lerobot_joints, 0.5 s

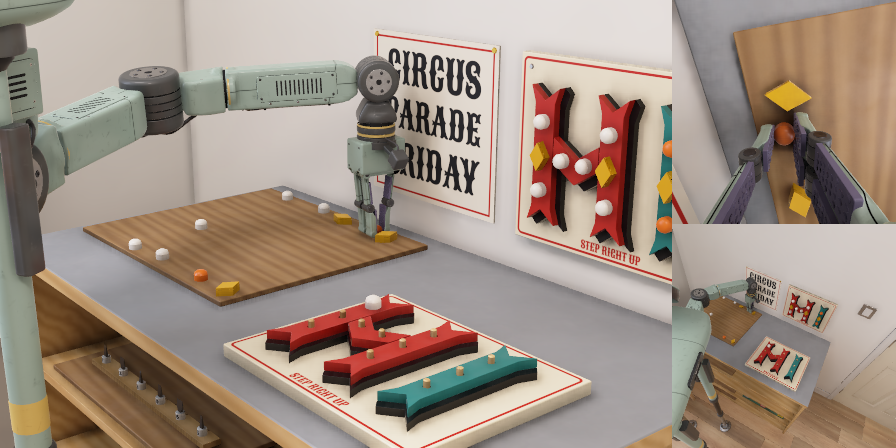R joints -6 97 91 65 84 92 67, 801 -289 29, 0 0 -100, -81 59 0, 19. Torso joints 616. Base. Camera -750 -963 556, 86 42 -30, 43 -90 -1
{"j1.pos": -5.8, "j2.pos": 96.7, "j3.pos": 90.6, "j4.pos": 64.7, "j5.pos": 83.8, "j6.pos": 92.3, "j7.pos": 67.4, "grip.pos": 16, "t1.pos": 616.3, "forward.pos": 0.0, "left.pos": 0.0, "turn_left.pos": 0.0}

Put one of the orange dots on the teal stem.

{"j1.pos": -5.4, "j2.pos": 98.9, "j3.pos": 89.3, "j4.pos": 64.3, "j5.pos": 82.4, "j6.pos": 94.4, "j7.pos": 67.2, "grip.pos": 8, "t1.pos": 616.4, "forward.pos": -0.1, "left.pos": 0.0, "turn_left.pos": 0.0}
